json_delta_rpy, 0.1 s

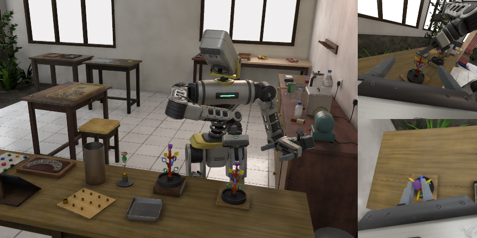R 396 -22 990, 59 -4 -81, -10 -99 -3, 20. L 379 145 1017, 29 -95 -9, -96 -30 0, 110. Base. Camera 1675 -481 1649, -93 14 -33, 14 99 2

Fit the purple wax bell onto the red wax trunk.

{"right": {"position": {"x": -0.1, "y": -0.1, "z": 1.5}, "grip": 0.15}}
